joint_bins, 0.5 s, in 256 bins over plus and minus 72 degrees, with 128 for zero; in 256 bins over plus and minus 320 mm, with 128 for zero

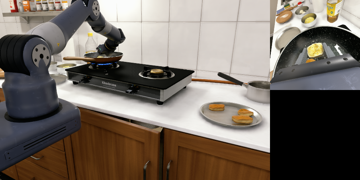R joints -16 73 35 57 62 87, 702 361 1011, 7 80 -60, 100 -8 1, 54. Torso joints 590. Base. Camera -238 -602 1242, 76 56 -33, 58 -81 -1

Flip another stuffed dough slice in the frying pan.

127 121 129 123 127 101 125 128 128 128 128
